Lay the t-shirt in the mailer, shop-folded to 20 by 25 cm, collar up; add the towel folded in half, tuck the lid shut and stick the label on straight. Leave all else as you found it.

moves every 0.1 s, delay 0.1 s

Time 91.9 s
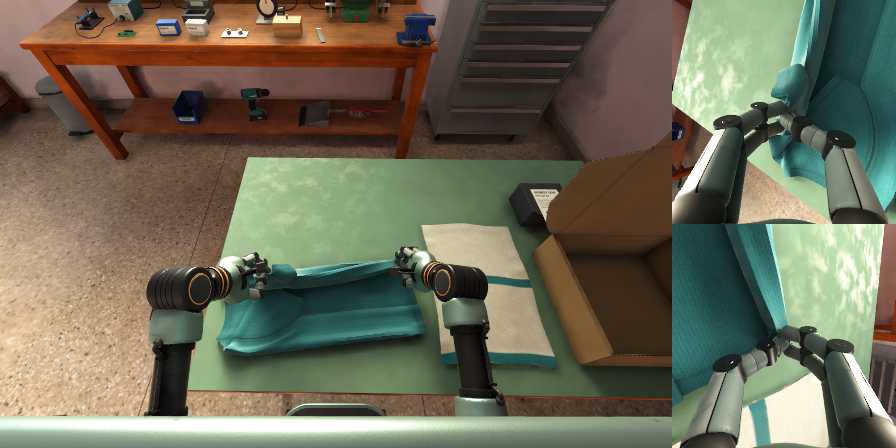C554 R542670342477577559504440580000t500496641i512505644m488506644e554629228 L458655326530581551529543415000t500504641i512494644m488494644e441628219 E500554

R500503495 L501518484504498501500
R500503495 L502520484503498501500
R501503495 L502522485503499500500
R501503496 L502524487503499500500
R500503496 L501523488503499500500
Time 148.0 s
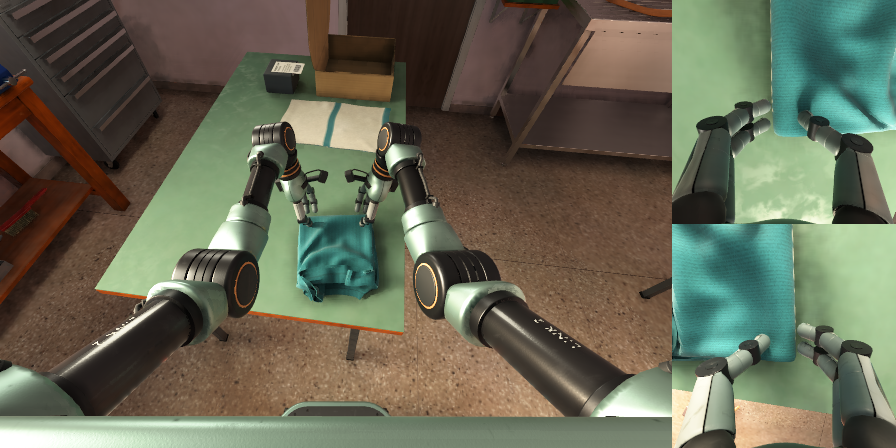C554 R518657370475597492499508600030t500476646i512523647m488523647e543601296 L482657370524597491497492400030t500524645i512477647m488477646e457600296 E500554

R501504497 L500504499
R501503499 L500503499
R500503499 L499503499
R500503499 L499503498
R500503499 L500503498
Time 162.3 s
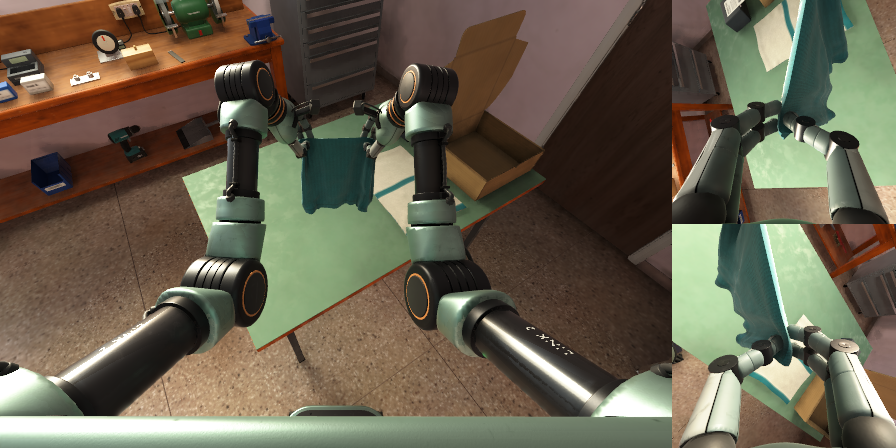C554 R518613391470583548518456588002t500491643i512510645m488511646e539603293 L482613391531583546515544411000t500507642i512490646m488489646e459602294 E500554

B504449543
B504453540
B503457536
B503462532
B502468526
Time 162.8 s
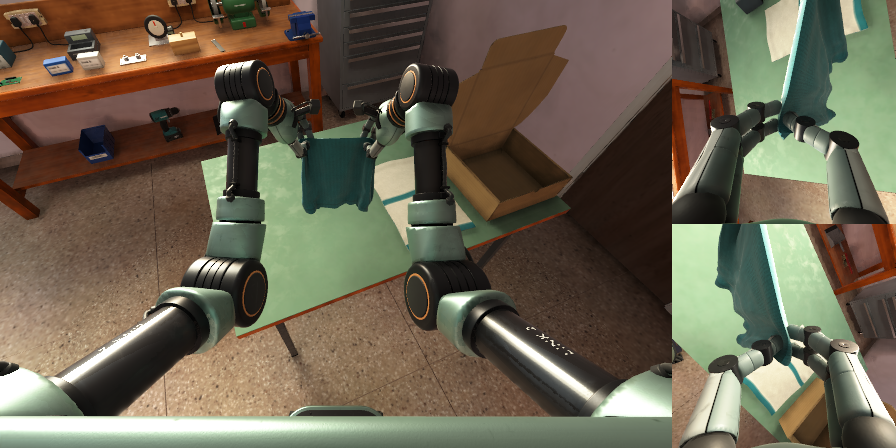C554 R518613391470583548517456588002t500491643i512510645m488510646e539603293 L482613391531583546515544411000t500507642i512490646m488489646e459602294 E500554

B502473522
B501479517
B501485513
R498498498 B500491508
B500496503
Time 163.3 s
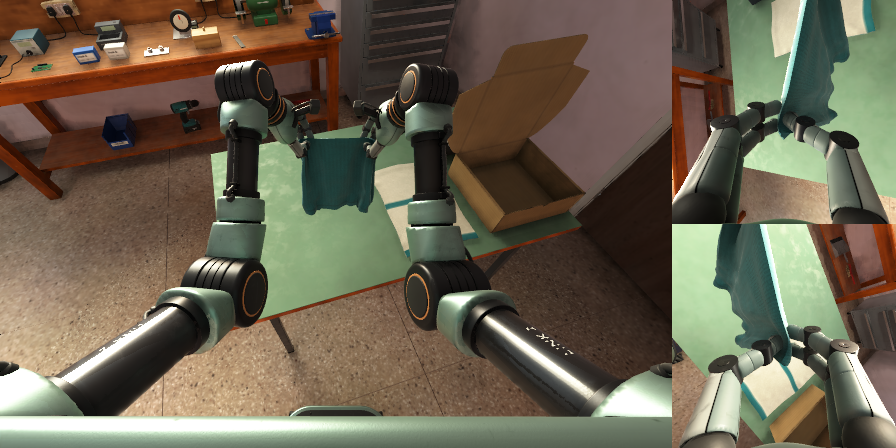C554 R518613390470583548518456588002t500491643i512510645m488510646e539603292 L482613391531583546515544411000t500507642i512490646m488489646e459602293 E500554

B500497501
B501493502
B502486503
B503480503
B504475504
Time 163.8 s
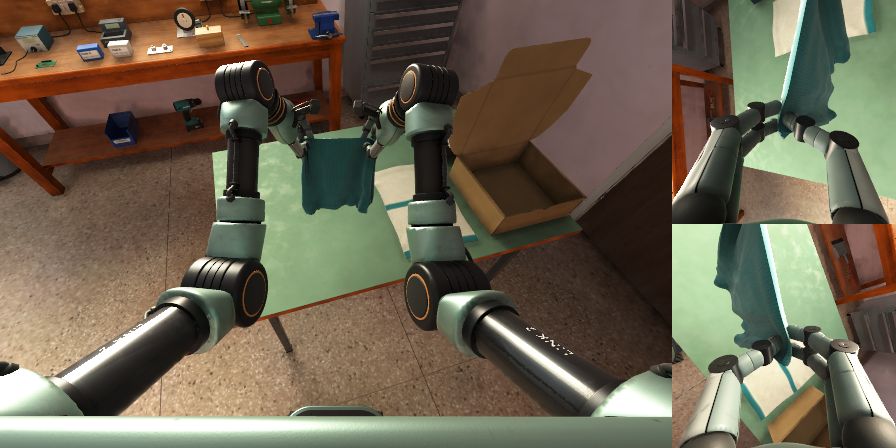C554 R519613390471583548517456588002t500491643i512510645m488510646e541603293 L483613391531583546515544411000t500507642i512490646m488489646e462602294 E500554

B504470506
B505465507
B506460508
B506456509
B507451509
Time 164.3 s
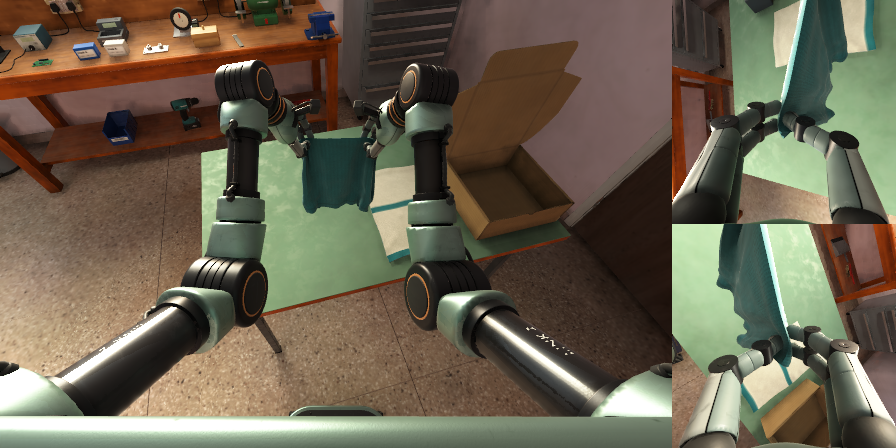C554 R519613391470583548517456588002t500491643i512510645m488510646e540603293 L483613391531583546515544411000t500507642i512490646m488489646e460602294 E500554

B508446510
B508442511
B509439512
B510437512
B510435513
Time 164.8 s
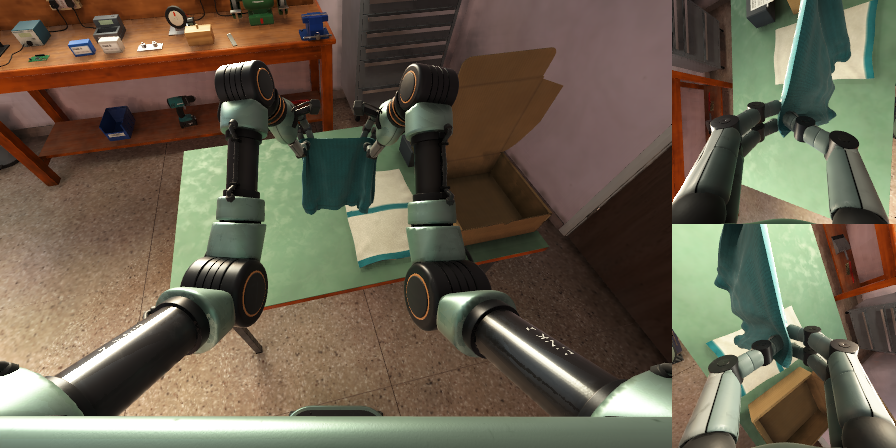C554 R519613390470583548517456588002t500491643i512510645m488510646e540603293 L482613391531583546515544411000t500507642i512490646m488489646e460602294 E500554

B509433513
B510431513
B511428514
B511427515
B510428514
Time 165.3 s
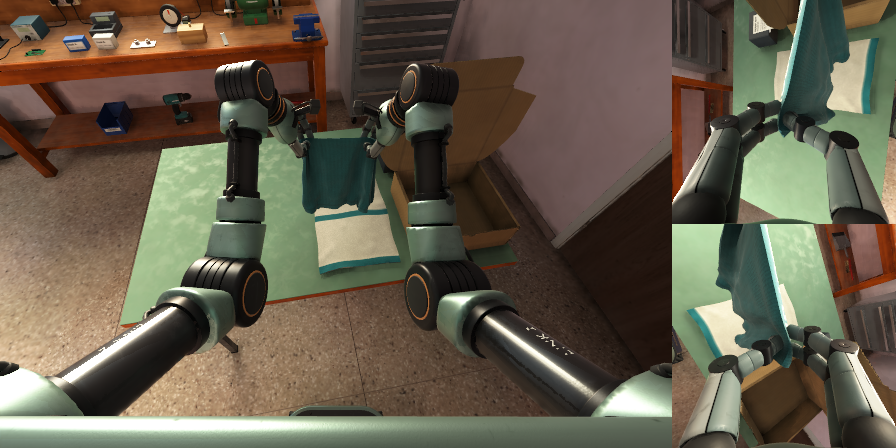C554 R519613391470583548517456588002t500491643i512510645m488510646e541603293 L483613391531583546515544411000t500507642i512490646m488489646e461602294 E500554

B511427514
B511426514
B511428514
B510431513
B510433513
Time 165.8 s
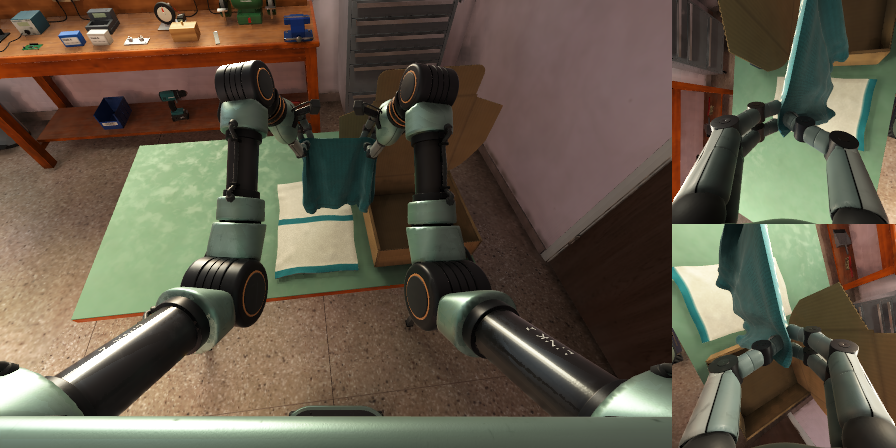C554 R518613390470583548517456588001t500491643i512510645m488510645e539603293 L482613391531583546515544411000t500507642i512490646m488489646e460602294 E500554

B510433513
B509438512
B509440512
B508442512
B508447510
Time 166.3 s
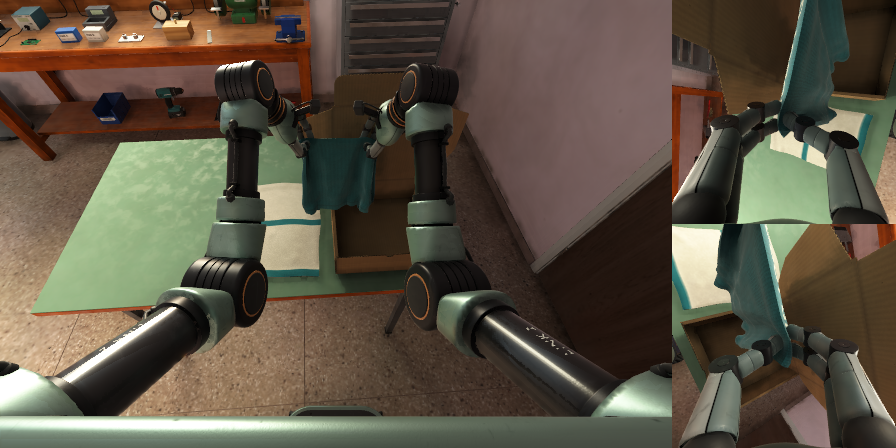C554 R518613390470583548517456588001t500491643i512510645m488510645e539603293 L482613391531583546515544411000t500507642i512490646m488489646e459602294 E500554

B507451509
B506455509
B505460508
B505465507
B505470506
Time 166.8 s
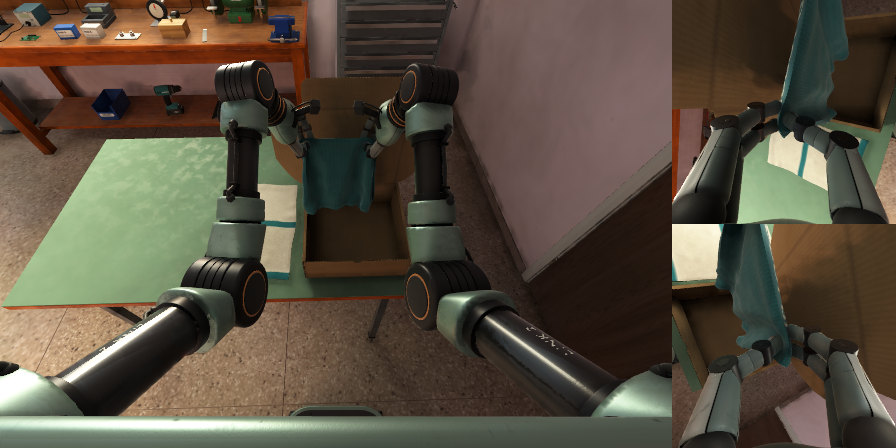C554 R518613390470583548518456588001t500491643i512510645m488510645e539603292 L482613391531583546515544411000t500507642i512490646m488489646e459602293 E500554

B504475505
B502480504
B501486503
B501492501
hold
